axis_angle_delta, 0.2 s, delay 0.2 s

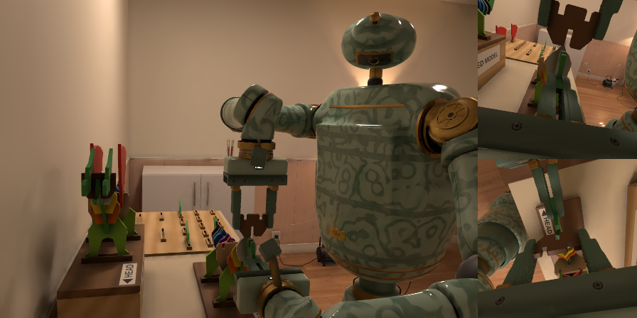R 456 119 232, 0 0 -100, 98 -17 0, 53. L 462 144 160, -17 -98 1, -98 17 0, 6. Base. Camera 745 693 428, -40 -91 -12, -92 40 4

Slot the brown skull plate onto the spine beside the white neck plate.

right position: 0.1 -0.2 -0.3; rotation: 0.79 -0.06 -0.61 0.3; gripper: 4.3
left position: 0.0 0.0 0.1; rotation: -0.93 0.36 0.05 0.2; gripper: 0.0
base: 0.0 0.0 0.0
